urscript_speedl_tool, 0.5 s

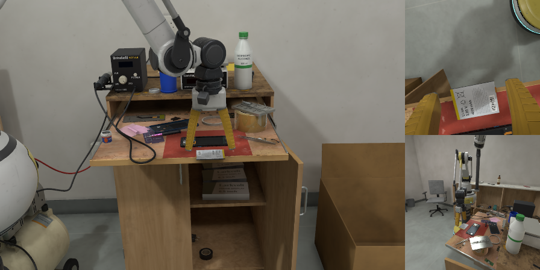R 9 427 985, 0 100 0, -100 0 -1, 94. Camera 1212, -1 37 93, 100 3 0

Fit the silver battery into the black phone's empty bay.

speedl(in_tool([-0.001, 0.000, 0.025, 0.00, 0.00, 0.00]), a=5)
rq_move(39)
